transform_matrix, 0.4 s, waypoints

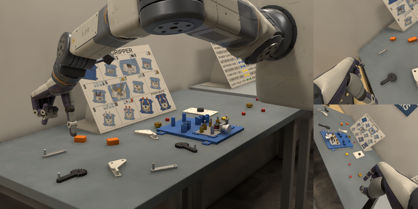R 341 -500 1036, 0 0 -100, 82 57 0, 8, tips 15 30 125, 15 64 126, 6 44 74, -10 40 66, -21 39 59. L 428 501 950, 5 0 -100, -100 -5 -5, 71, tips 15 12 123, 15 -105 124, 7 -44 74, -10 -41 66, -21 -39 59. Base. Camera -412 1016 1233, 68 -69 -24, -72 -70 -2
right matrix: -0.575 0.818 -0.001 0.341 0.818 0.575 0.003 -0.500 0.003 0.001 -1.000 1.036; gripper: 0.008; thumb: 0.015 0.030 0.125; index: 0.015 0.064 0.126; middle: 0.006 0.044 0.074; ring: -0.010 0.040 0.066; little: -0.021 0.039 0.059
left matrix: 0.046 -0.998 0.051 0.428 -0.999 -0.046 0.001 0.501 0.002 -0.051 -0.999 0.950; gripper: 0.071; thumb: 0.015 0.012 0.123; index: 0.015 -0.105 0.124; middle: 0.007 -0.044 0.074; ring: -0.010 -0.041 0.066; little: -0.021 -0.039 0.059
base: 0.000 0.000 0.000

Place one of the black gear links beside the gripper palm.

right gripper: 0.009; middle: 0.006 0.044 0.073; little: -0.022 0.039 0.058
left matrix: 0.052 -0.998 0.047 0.428 -0.999 -0.052 0.001 0.502 0.001 -0.047 -0.999 0.951; gripper: 0.057; thumb: 0.015 0.000 0.124; index: 0.015 -0.093 0.124; little: -0.022 -0.039 0.059
